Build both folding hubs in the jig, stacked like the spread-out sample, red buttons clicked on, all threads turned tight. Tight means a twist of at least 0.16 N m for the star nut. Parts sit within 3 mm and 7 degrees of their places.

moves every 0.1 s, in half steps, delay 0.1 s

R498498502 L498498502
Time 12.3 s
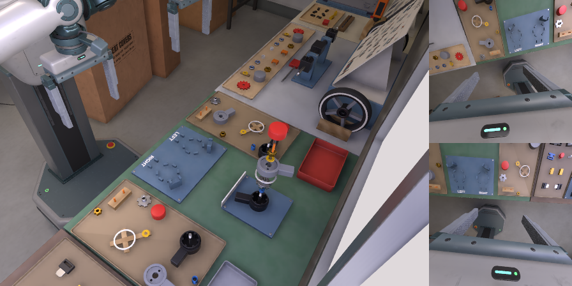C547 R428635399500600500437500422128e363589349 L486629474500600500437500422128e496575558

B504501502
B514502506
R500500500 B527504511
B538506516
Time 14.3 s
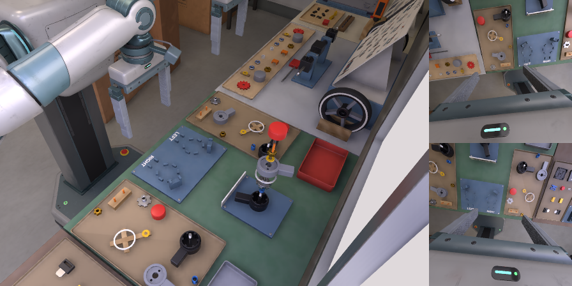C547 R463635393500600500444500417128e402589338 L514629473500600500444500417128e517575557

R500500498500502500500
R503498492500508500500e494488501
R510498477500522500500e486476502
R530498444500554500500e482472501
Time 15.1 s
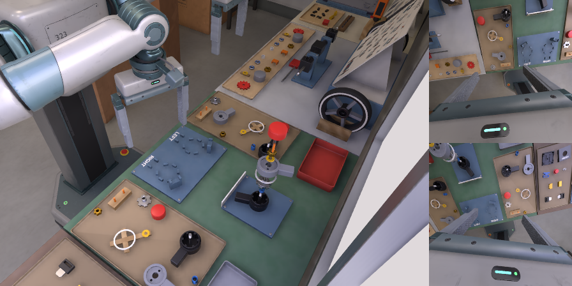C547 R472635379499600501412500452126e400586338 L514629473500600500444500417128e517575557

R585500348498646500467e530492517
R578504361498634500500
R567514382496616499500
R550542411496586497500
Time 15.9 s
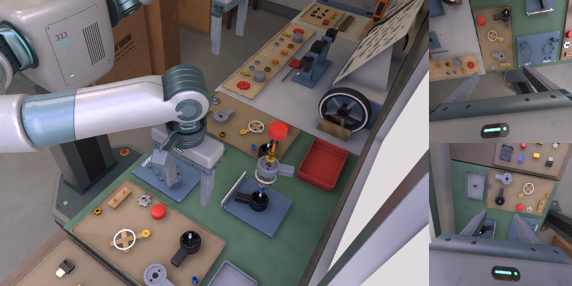C547 R490647346500600500417499555078e406589340 L514629473500600500444500417128e516575557

R498628500
R498630502
R498630502e504564489
R498628502e507558493
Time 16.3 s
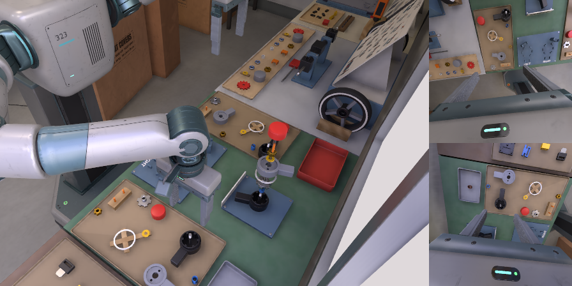C547 R490667346500600500417500556078e406600336 L514629473500600500444500417128e516575557

R498620502e509558495
R496604501
R498584502
R498558500
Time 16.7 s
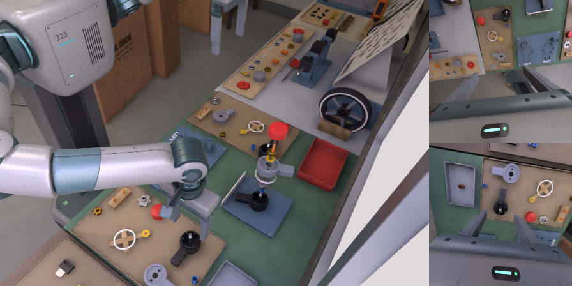C547 R490685346500600500417500556078e406608335 L514629473500600500444500417128e517575557

R498534502
hold
R498504502
hold
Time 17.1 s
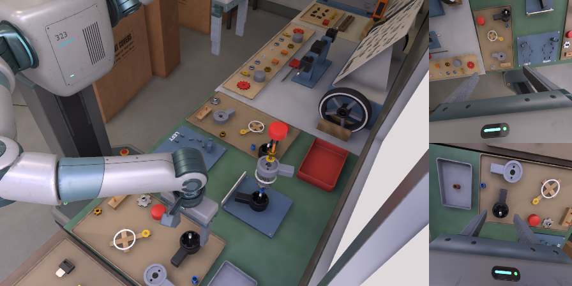C547 R490691346500600500417500556078e406613335 L514629473500600500444500417128e517575557

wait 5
R496496501
hold
hold
hold
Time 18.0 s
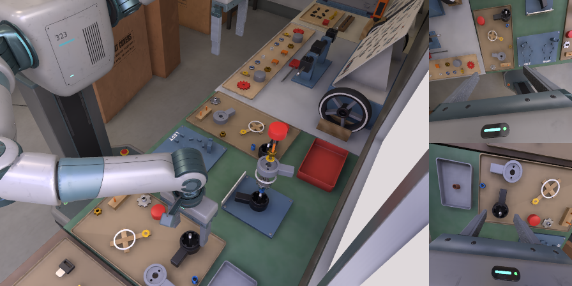C547 R490691346500600500417500556078e406613335 L514629473500600500444500417128e516575557

hold
R498502500500500500493
R498510500
R498524500
R498538502
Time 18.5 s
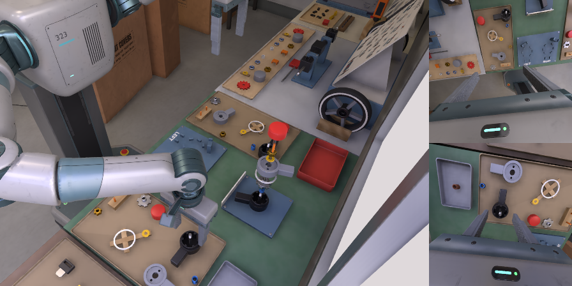C547 R490692346500600500417500556071e406613335 L514629473500600500444500417128e516575557

R498548502
R498552502
R498548500
R498542500
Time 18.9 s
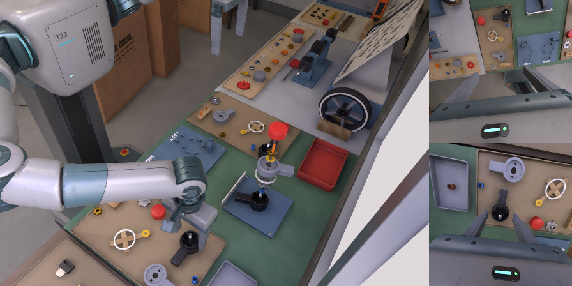C547 R490699346500600500417500556071e407616335 L514629473500600500444500417128e516575557

R498528500
R498518502
hold
hold
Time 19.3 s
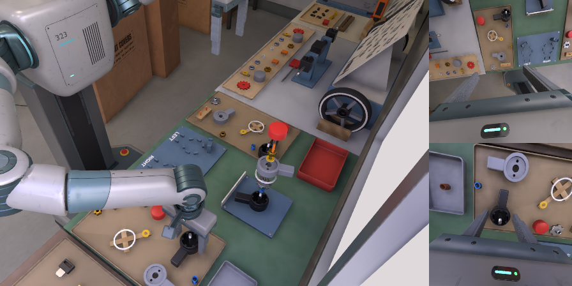C547 R490704346500600500417500556071e407620335 L514629473500600500444500417128e516575557

hold
R498498500498500500460
R498498500498500500460
R498498500500500500460
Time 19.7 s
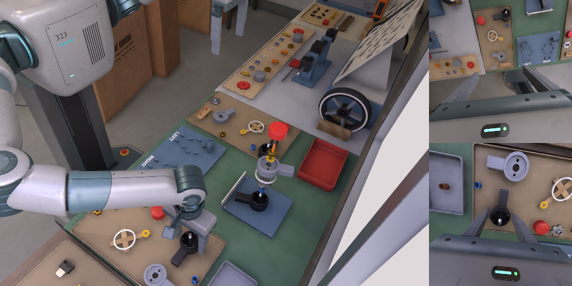C547 R490705346500600500417500556066e407620335 L514629473500600500444500417128e516575557

R498498500500500500490
R498498500500500500490
R498498502500500500490
hold
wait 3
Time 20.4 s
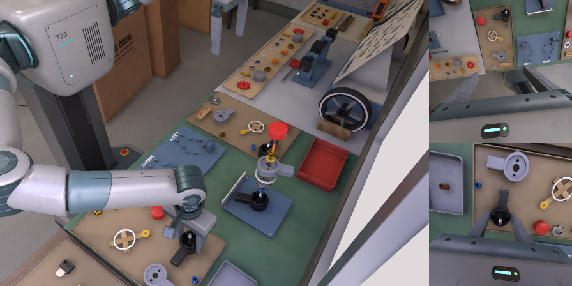C547 R490705346500600500417500556057e407620335 L514629473500600500444500417128e516575557

R498486500
R498470502500502500500
R497440506500506500500
R491420519500514500500
R479422549500536500500
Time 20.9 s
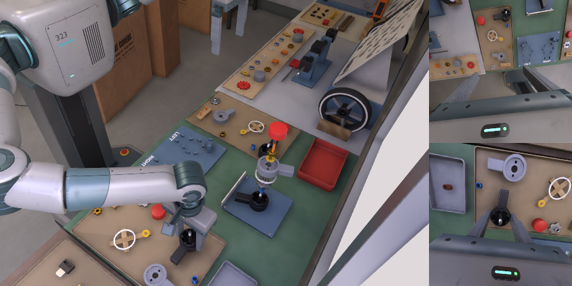C547 R490700346500600500418500557057e407618335 L514629473500600500444500417128e516575557

R467438584500562500500e490456498
R457464610500582500500
R452480626500594500500
R449492635502602500500
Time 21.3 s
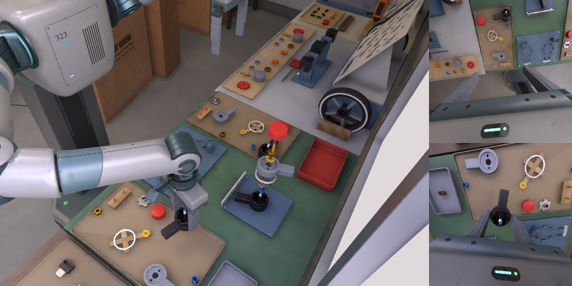C547 R486691359501600499440501580057e405611334 L514629473500600500444500417128e516575557

R446496639502606502500
R446498641502608502500
R446498641502608500500e535482522
R448500641500606500500e540480525
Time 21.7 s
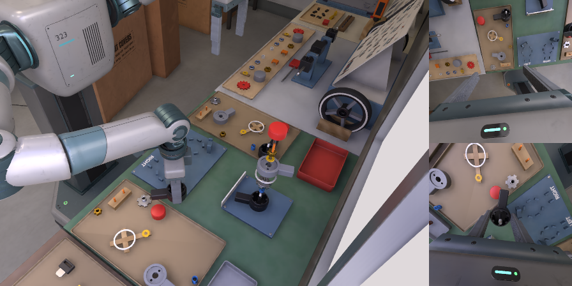C547 R478691380500600500492500600057e406608335 L514629473500600500444500417128e516575557

R450502629500598500500e546484530
R456508614502586500500e546492530
R465522585502566500500e537508522
R476534559502546500500
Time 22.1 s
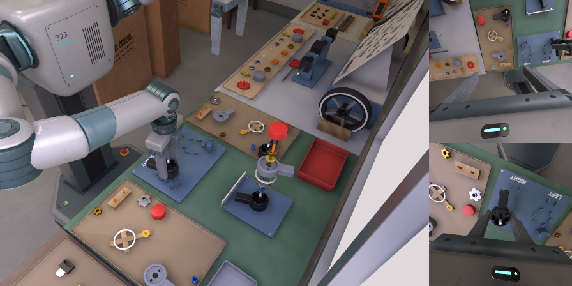C547 R471691400500600499542500591057e413605340 L514629473500600500444500417128e516575557

R484540534502528502500
R491536517
R495526507
R498514502
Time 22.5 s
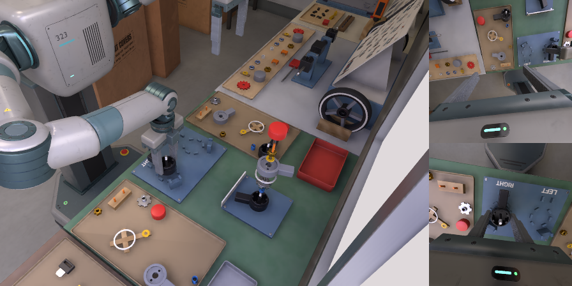C547 R469697405499600500556500583057e417608342 L515629473500600500444500417128e516575557

hold
R498502500
hold
hold
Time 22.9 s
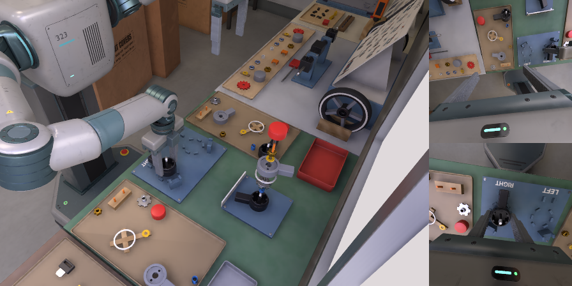C547 R469699406499600500557500583057e417610342 L514629473500600500444500417128e516575557

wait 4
R498500500
R498504500
R498508500
R498516500
R496520499
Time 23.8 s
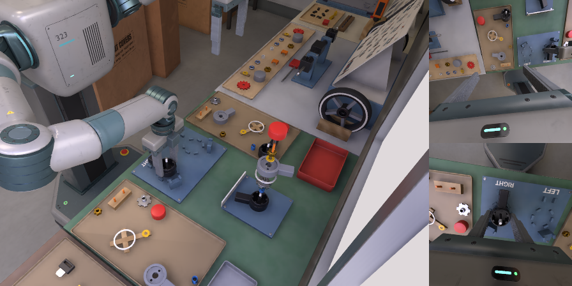C547 R469700405499600500556500583057e418611342 L514629473500600500444500417128e516575557

R496518499
R498512500
R498506500
hold
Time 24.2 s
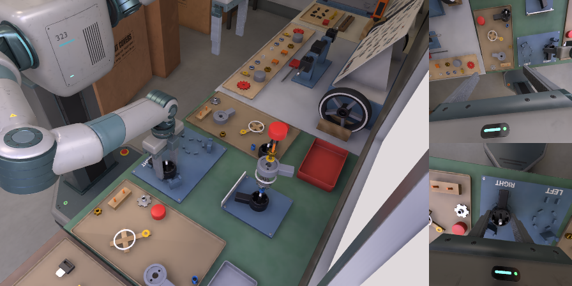C547 R469703405499600500556500583057e418613342 L515629473500600500444500417128e516575557

hold
hold
hold
hold
R498498500500498498510
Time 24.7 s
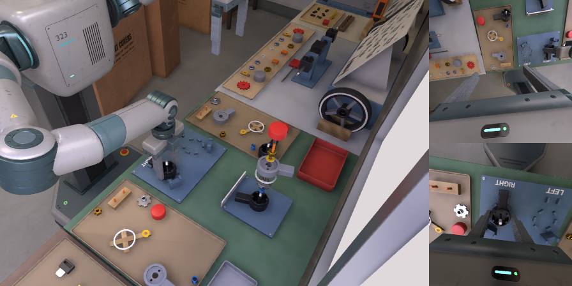C547 R469703405499600500556500583057e418613342 L514629473500600500444500417128e516575557

R498498500500498498508
hold
R498498500500500500500
R498492500
R498480500
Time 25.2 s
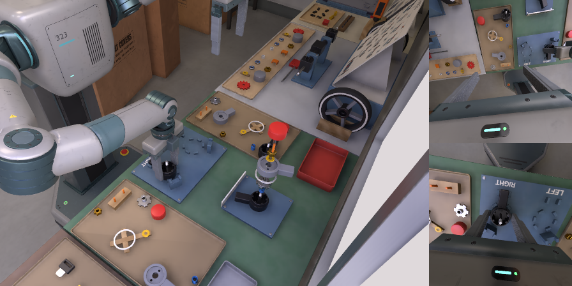C547 R469703405500600500556500583065e418613342 L514629473500600500444500417128e516575557

R498456500
R496426499
R499414492e488444500
R504422478
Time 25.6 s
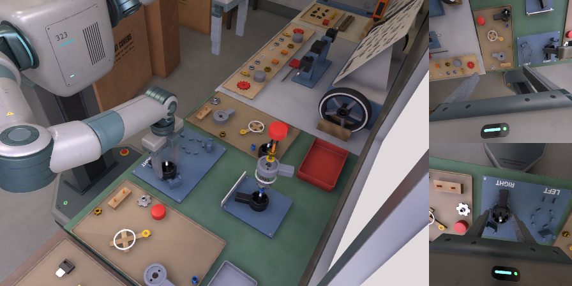C547 R469698405500600500556500583065e417610342 L515629473500600500444500417128e516575557

R515444446
R526470407
R538486371
R544494347
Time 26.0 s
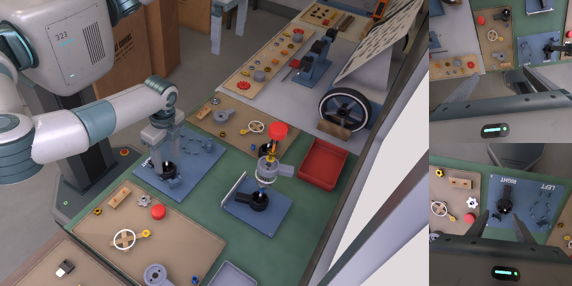C547 R471688399500600500556500583065e413603340 L514629473500600500444500417128e517575557

R546498335
R547498330
R550498328498500500470e476514486
R550498328e487514492
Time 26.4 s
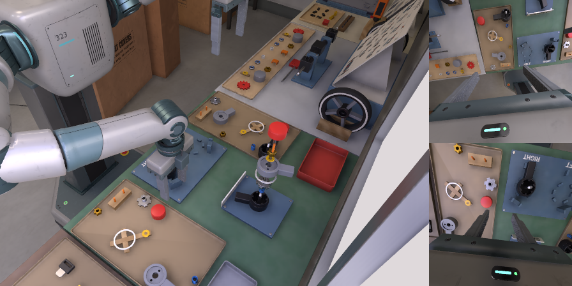C547 R478688375499600501556500583065e405606335 L514629473500600500444500417128e517575557

R550498328e504512501
R550498328
R548502336
R544504349
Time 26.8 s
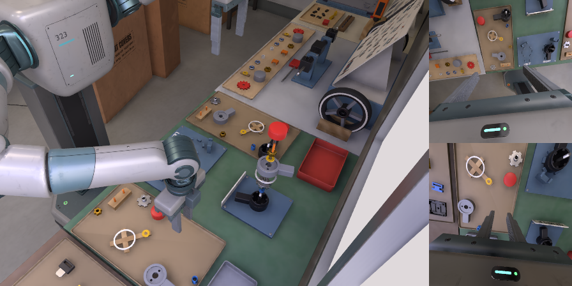C547 R486687348499600501556500583035e403608334 L514629473500600500444500417128e516575557

R538518373
R529536401
R519552436
R510554463
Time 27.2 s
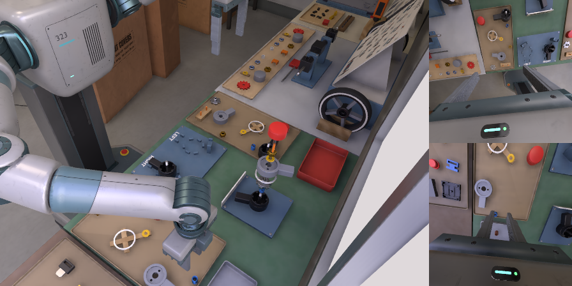C547 R492690326499600501556500583035e409612336 L514629473500600500444500417128e516575557

R505546485
R501530494
R500518500
hold
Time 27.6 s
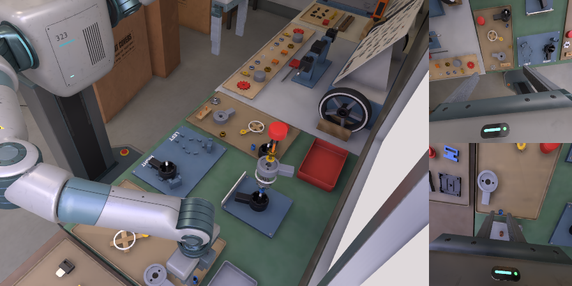C547 R494698321499600500556500583035e411617337 L514629473500600500444500417128e516575557

hold
hold
hold
hold
R498504502500500498492
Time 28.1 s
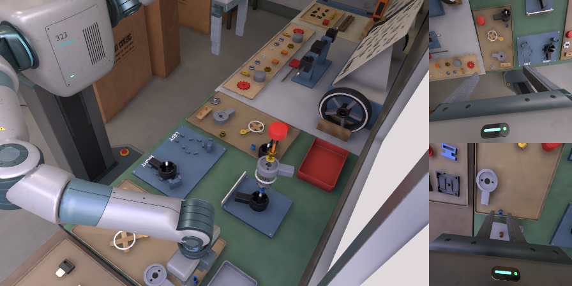C547 R494699321499600500556500583035e411618337 L514629473500600500444500417128e516575557

R500512502
R500522500
R500528500
R500526500
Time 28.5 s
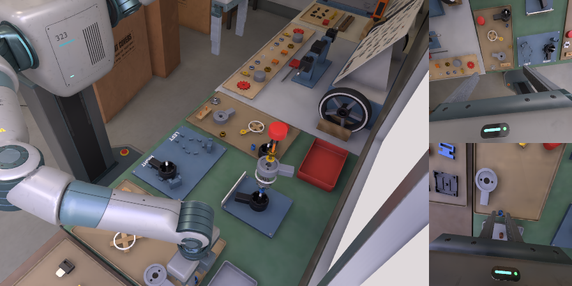C547 R494701321500600500556500583027e411619337 L514629473500600500444500417128e516575557

R498520502
hold
hold
hold
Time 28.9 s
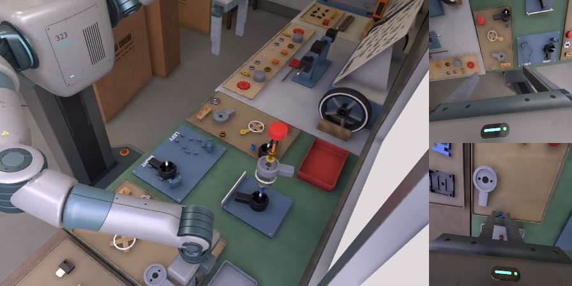C547 R494704321500600500556500583027e412621337 L514629473500600500444500417128e516575557

R498498502500500500484
hold
hold
hold
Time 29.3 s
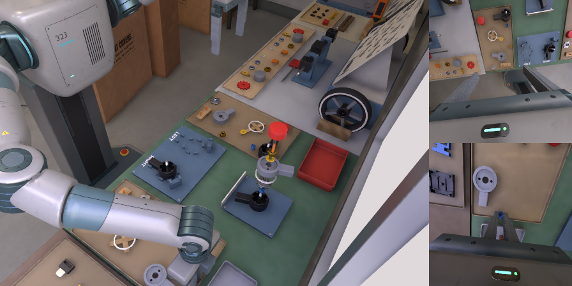C547 R494704322500600500556500583015e412621337 L514629473500600500444500417128e516575557

hold
R498498500500500500496
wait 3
R498484502
R498466502
R498428502
R497398506
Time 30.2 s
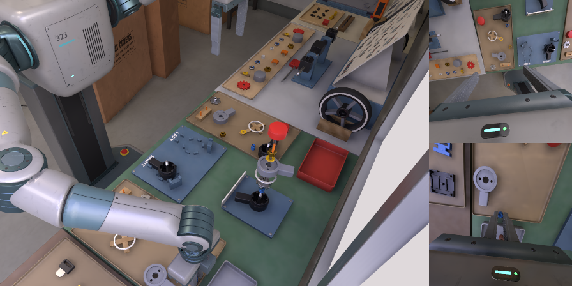C547 R494703321500600500556500583015e412620337 L514629473500600500444500417128e516575557

R490388525
R481398552
R468430592
R458460629e468460486
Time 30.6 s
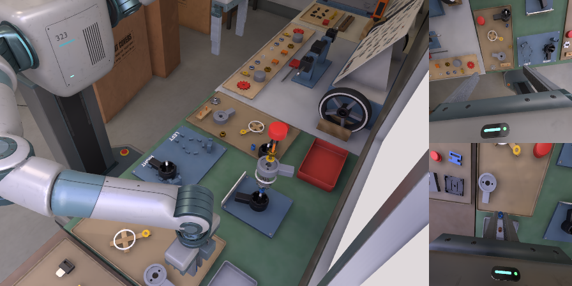C547 R494688324500600500556500583015e409612336 L514629473500600500444500417128e516575557

R449482656
R444492671
R441498677
R441498679
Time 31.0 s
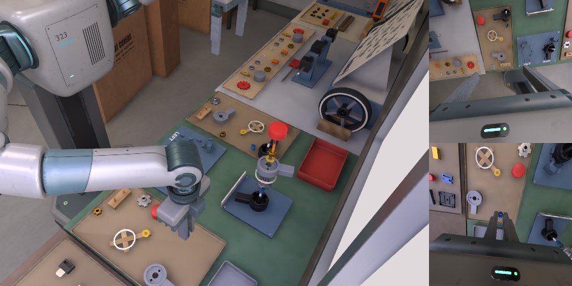C547 R487683345500600499556501583015e403606334 L514629473500600500444500417128e516575557

R441500679
R443500679
R443500677e542482525
R447500669
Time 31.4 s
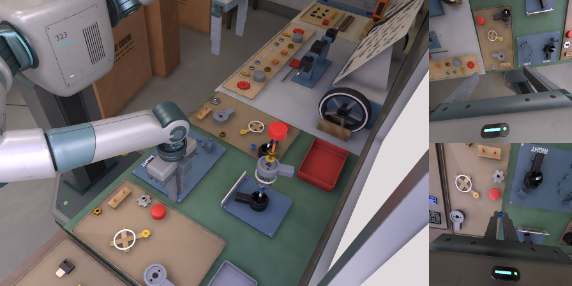C547 R479683373500600499556500583015e404603335 L514629473500600500444500417128e516575557

R450504650
R458508629
R467516596
R477520565
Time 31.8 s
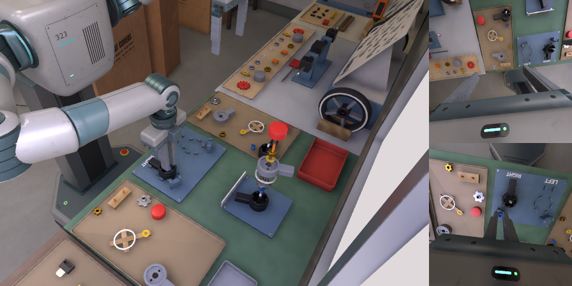C547 R472683397500600499556500583015e411600339 L514629473500600500444500417128e517575557

R486518536
hold
R495506507
hold
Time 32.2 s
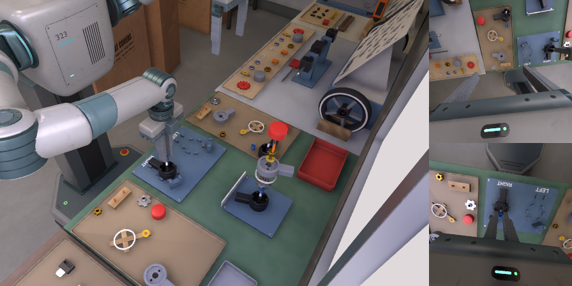C547 R469686405500600500556500583015e415602342 L515629473500600500444500417128e517575557

R498500502
hold
hold
R498498500
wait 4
R498500500
R498506500
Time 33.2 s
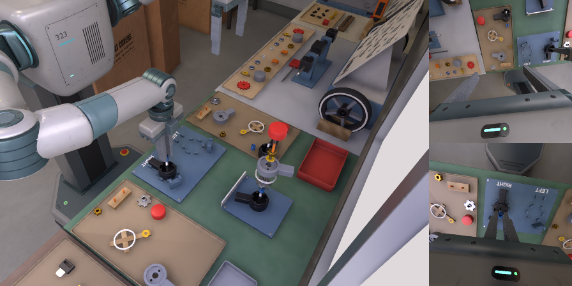C547 R469686405500600500556500583015e415602342 L514629473500600500444500417128e517575557

R498512500
R498522500
R498530500
R498538500
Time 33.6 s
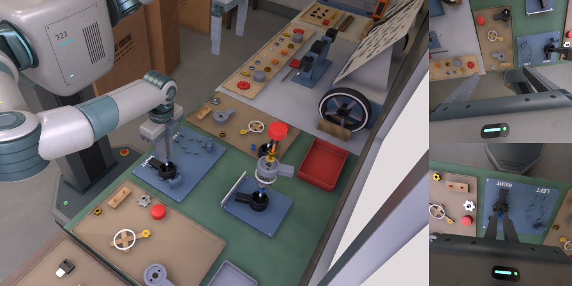C547 R469689405500600500556500583015e416603342 L514629473500600500444500417128e517575557

R498540500
R498538500
R496534499e508520503
R496526499
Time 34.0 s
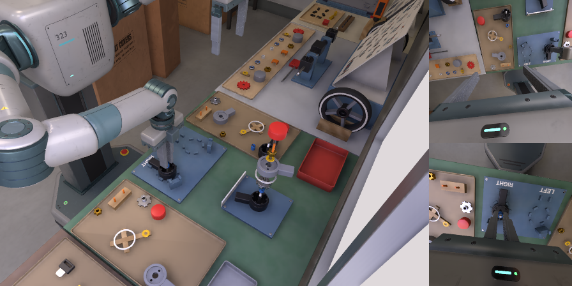C547 R469695405500600500556500583015e417607342 L515629473500600500444500417128e517575557

R498516500
hold
hold
hold
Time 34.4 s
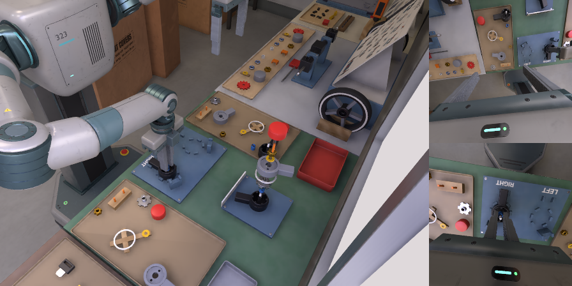C547 R469698405500600500556500583015e417609342 L514629473500600500444500417128e517575557

hold
R496500501500500500510
R496500501500500500508
hold
R498498500
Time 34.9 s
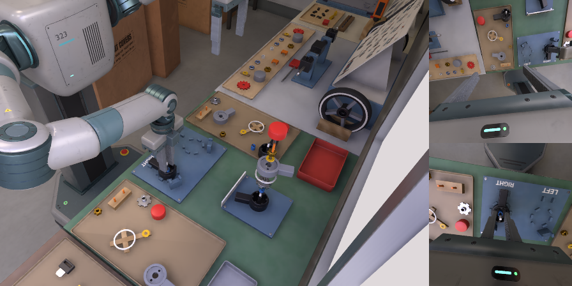C547 R469698405500600500556500583023e417609342 L514629473500600500444500417128e517575557

R498490500
R498478500
R496460497500498500500
R495440495500492500500
R487440480500472500500
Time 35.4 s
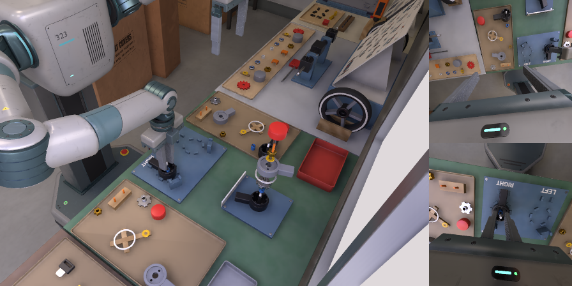C547 R469693405500600500555500584023e416606341 L515629473500600500444500417128e517575557

R473454459500440500500
R460474436500408500500e435492463
R451488421500386500500e419500454
R446496414500374500511
